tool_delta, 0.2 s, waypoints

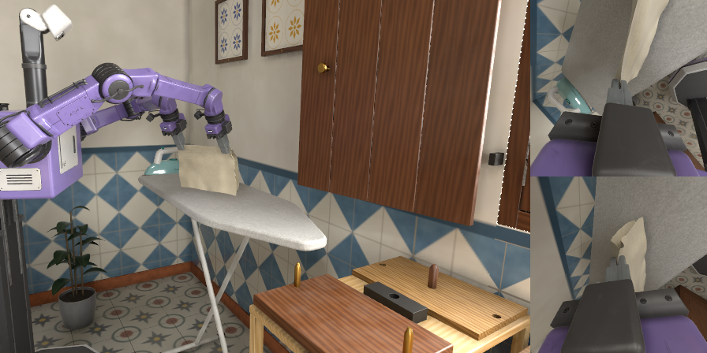R -143 169 1421, 22 88 42, -41 48 -78, 2. L -324 171 1514, 21 88 42, -40 47 -79, 3. Base. Camera 476, 0 19 98, 100 -2 0

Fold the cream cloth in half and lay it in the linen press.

R501500499500500500498 L500501499500500500497 B501500451
